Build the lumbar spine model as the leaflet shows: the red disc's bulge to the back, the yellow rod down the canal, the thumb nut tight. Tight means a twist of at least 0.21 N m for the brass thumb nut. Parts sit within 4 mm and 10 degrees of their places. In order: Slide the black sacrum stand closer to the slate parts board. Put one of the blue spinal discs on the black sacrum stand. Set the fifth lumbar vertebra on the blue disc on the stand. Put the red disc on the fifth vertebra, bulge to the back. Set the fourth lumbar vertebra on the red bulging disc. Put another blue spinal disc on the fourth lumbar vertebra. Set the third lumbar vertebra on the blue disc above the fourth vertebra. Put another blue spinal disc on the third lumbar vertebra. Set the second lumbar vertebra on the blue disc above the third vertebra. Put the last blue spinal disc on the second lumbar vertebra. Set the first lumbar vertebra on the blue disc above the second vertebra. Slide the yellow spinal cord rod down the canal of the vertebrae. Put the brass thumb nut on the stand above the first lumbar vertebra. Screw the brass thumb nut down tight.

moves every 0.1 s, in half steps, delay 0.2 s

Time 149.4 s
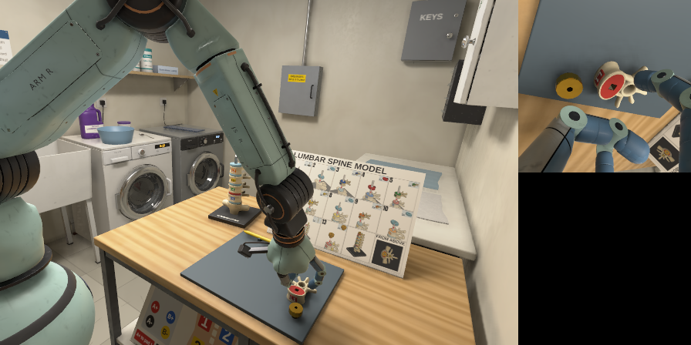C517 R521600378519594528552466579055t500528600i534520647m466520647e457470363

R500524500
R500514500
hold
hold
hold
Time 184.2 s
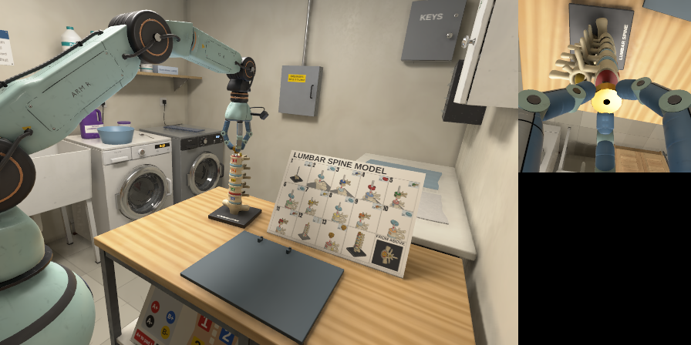C517 R481548487500600500424500435024t500482646i518510647m483511646e430476416

R500508500
R500508500
R500508500
R500500500
hold
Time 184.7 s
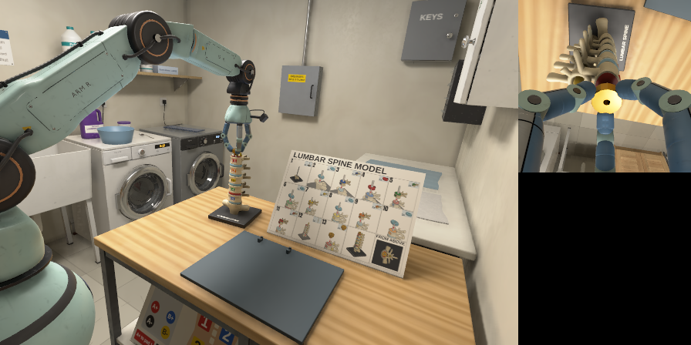C517 R481550487500600500424500435024t500482646i518510646m483511646e430477416

hold
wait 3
R497500499499546498500
R496500498499592498500
R496500498500610500500
R496500498500610500500
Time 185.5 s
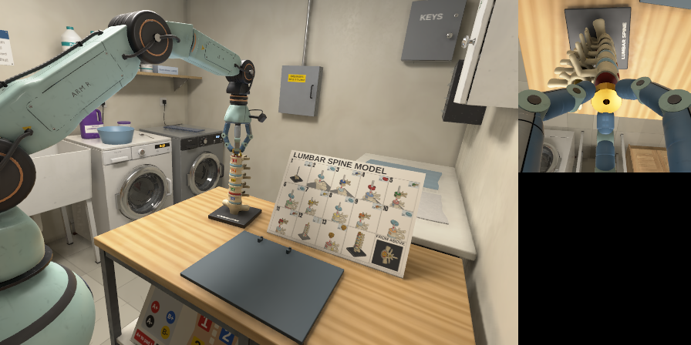C517 R480550487501600500411501454024t500481647i518509646m483511646e430476416

R496500498500612500500
R497500499500610500500i488495494m508495496
R497500499499610503500
R496500501499612503500
R497500502500610500500
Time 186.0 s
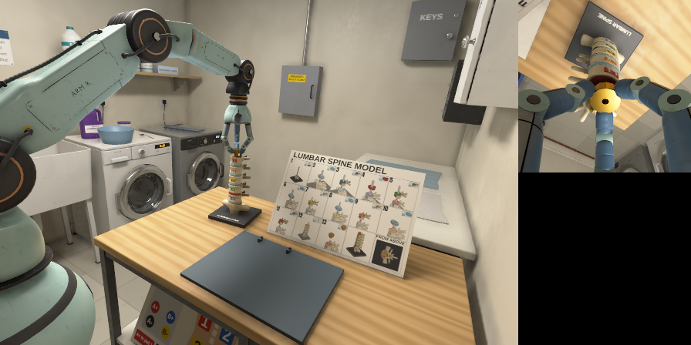C517 R480550487501600500415501553024t500481647i518509646m482510646e430476416

R497500502500612500500
R497500502500612500500
R498500501500612500500
R498500501500612500500
R498500501500610500500
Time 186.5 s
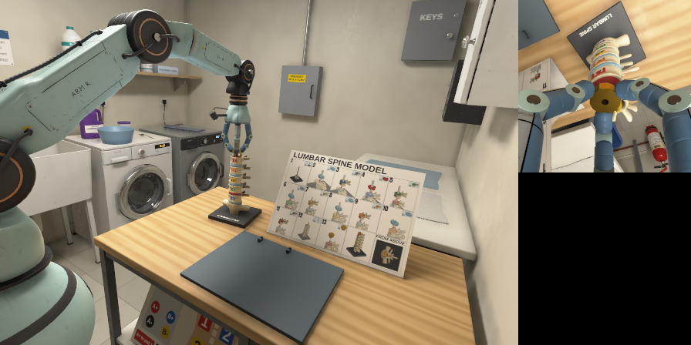C517 R480550487500600499503501600024t500481647i517510646m482509646e430476416

R498500501500608500500i490493495m510497496
R498500501500612500500
R499500503500610500500
R499500503500612500500
R500500500502612499500
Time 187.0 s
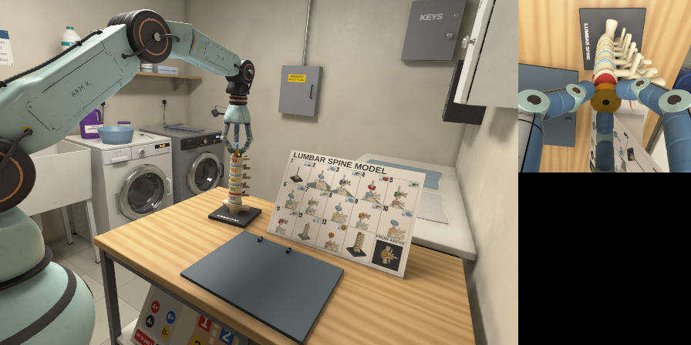C517 R480550487500600499588500548024t500481647i518510646m482511646e430476416

R500502500502612499500
R500500500500612500500
R500500500500610500500
R500502500500610500500i488494494m508494496
R500500500500612500500
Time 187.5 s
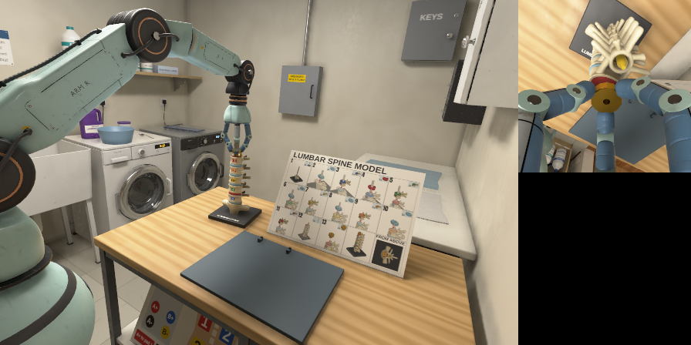C517 R480550487500600500586500449024t500481647i518509646m483511646e430476416

R500500500500612500500
R500502500500612500500
R499500498498610501500
R499500498498604501500
R499502498500564500500
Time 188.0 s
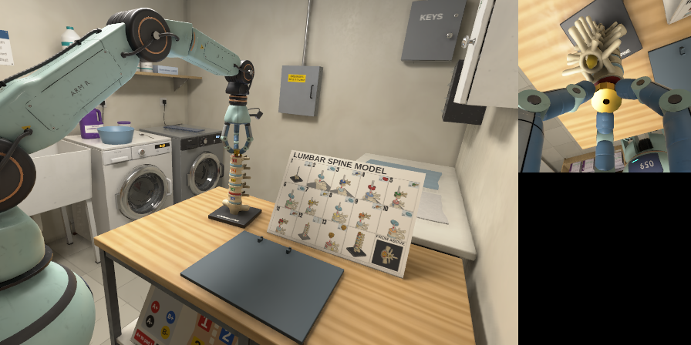C517 R480550487500600501499501400024t500481647i518509646m483510646e430476416

R499500498500524500500
hold
hold
Rt501507497i491496497m506497498
R499502498500496500500t500502499i497499499m502499499
R499502498500484500500t500499500i501500500m499500500
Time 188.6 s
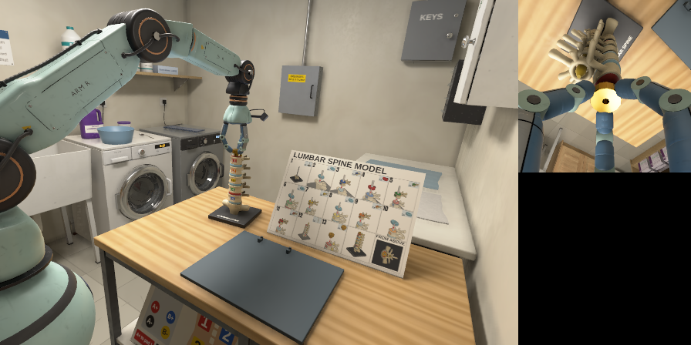C517 R480550487500600501460501408024t500481647i518509646m483510646e430476416

R499502498500468500500t500497500i503502500m497502500
R499502498500436500500t500495500i504502500m496503500
R500500500500406500500t500494499i505503500m495504500
R500498500500392500500t500496500i502502500m497502501
R500500500500392500500
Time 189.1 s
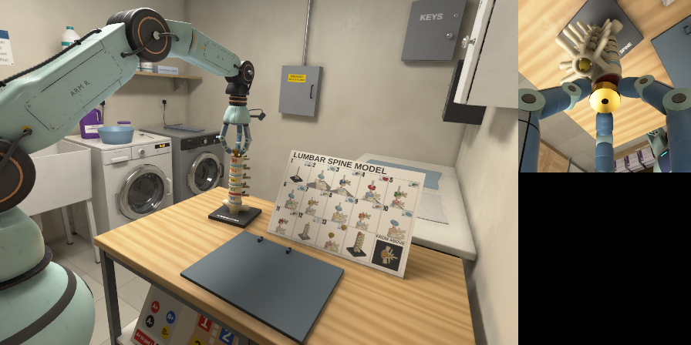C517 R480550487500600501496501400032t500476647i522511646m479512646e430476416

R500500500500390500500
R500500500500390500500
R500500500500390500500
R500500500500390500500
R500500500501390502500
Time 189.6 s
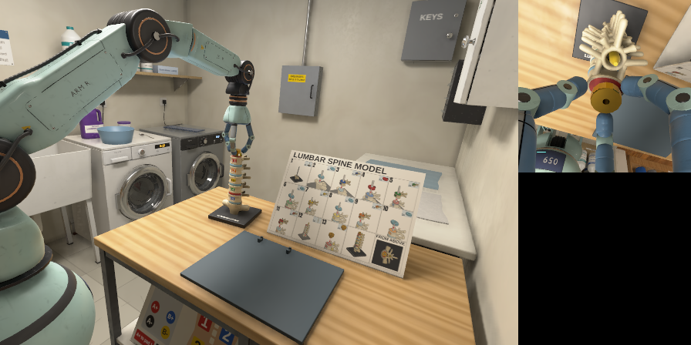C517 R480550487500600500583500444037t500473647i523513646m477513647e430476416

R500500500501392502500
R500500500500392500500
R500500500500392500500
R500500500500390500500
R501500502500392500500
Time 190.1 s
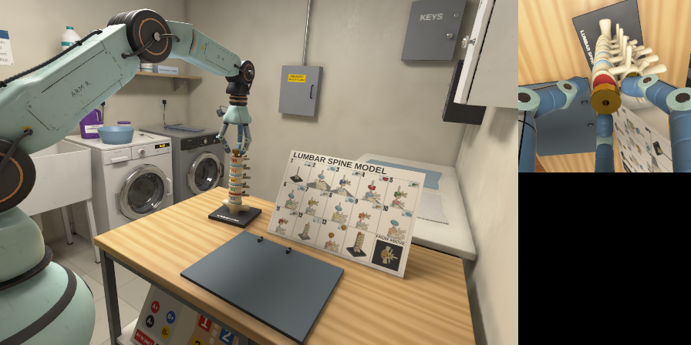C517 R480550487500600500591500542037t500473647i523513646m477513647e430476416

R500500500500392500500
R500500500500390500500
R500500500501392502500
R500500500500390500500
R500500500500392500500
